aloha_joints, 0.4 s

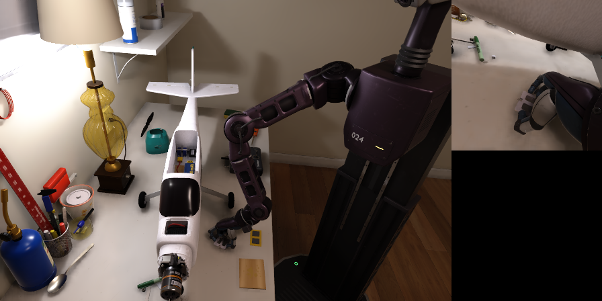R joints 65 29 -141 92 -163 71 10, 425 -224 8, 34 15 -93, 39 -92 0, 25, tips 13 14 91, 14 65 91, 6 38 53, -8 36 47, -18 35 43. Torso joints 781. Camera 842 249 842, -54 -61 -58, -77 63 5
[1.136, 0.515, -2.463, 1.607, -2.837, 1.238, 0.178, 0.31, 0.013, 0.014, 0.091, 0.014, 0.065, 0.091, 0.006, 0.038, 0.053, -0.008, 0.036, 0.047, -0.018, 0.035, 0.043, 0.781]

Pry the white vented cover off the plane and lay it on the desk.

[1.139, 0.518, -2.464, 1.610, -2.837, 1.237, 0.177, 0.31, 0.013, 0.013, 0.091, 0.014, 0.065, 0.091, 0.006, 0.038, 0.053, -0.008, 0.036, 0.048, -0.018, 0.035, 0.043, 0.782]
